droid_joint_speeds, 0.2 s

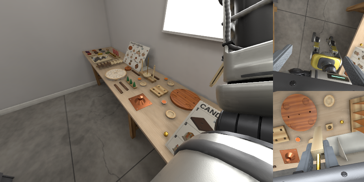R joints 143 21 93 79 36 80 -4, 208 -634 1215, 0 0 -100, -100 0 0, 22. L joints 156 32 -105 85 145 -115 59, 306 152 1406, 0 0 -100, 0 -100 0, 110. Torso joints 489. Base. Head -35 40. Camera 110 -49 1372, 63 -44 -64, -57 -82 0

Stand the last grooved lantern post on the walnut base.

[-0.01, 0.00, 0.00, 0.00, 0.00, 0.00, 0.01, 1.00, -0.01, 0.00, 0.00, -0.01, 0.00, 0.00, -0.01, 0.00, 0.000, -0.296, 0.000, -0.01, 0.00, 0.00]
